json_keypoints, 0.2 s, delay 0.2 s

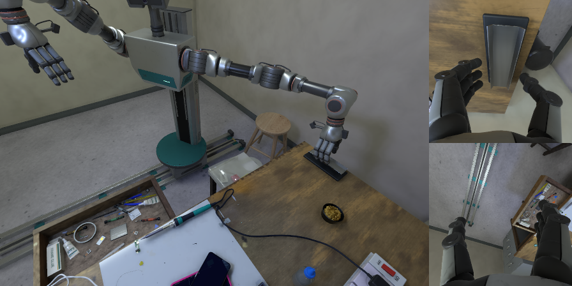R 629 15 1156, 0 0 -100, 0 100 0, 126, tips 0 -75 145, 23 74 147, 0 74 147, -23 74 147. L 200 971 827, 13 23 -96, -87 49 -1, 69, tips 0 45 145, 23 -41 147, 0 -42 147, -23 -41 147. Base. Camera 934 786 1437, -65 -32 -69, -46 89 1
{"right": {"points": [628.5, 15.3, 1275.6, 628.5, -57.9, 1155.7, 628.6, 88.2, 1155.5], "thumb": [0.0, -75.3, 145.1], "index": [23.0, 73.6, 146.7], "middle": [0.0, 73.6, 146.7], "ring": [-23.0, 73.6, 146.7]}, "left": {"points": [183.7, 944.3, 942.3, 161.0, 993.0, 826.2, 238.5, 949.9, 826.8], "thumb": [0.0, 44.8, 144.8], "index": [23.0, -41.0, 146.9], "middle": [0.0, -41.5, 146.9], "ring": [-23.0, -40.9, 146.6]}, "base": [0.0, 0.0, 0.000]}

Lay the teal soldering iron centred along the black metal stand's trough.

{"right": {"points": [628.6, 14.7, 1275.7, 628.6, -58.3, 1155.7, 628.7, 87.8, 1155.7]}, "left": {"points": [228.3, 898.7, 978.5, 209.5, 948.9, 862.4, 280.3, 896.8, 861.7], "thumb": [0.0, 43.3, 144.8], "index": [23.0, -41.3, 146.9], "middle": [0.0, -42.5, 146.9], "ring": [-23.0, -41.4, 146.6]}}
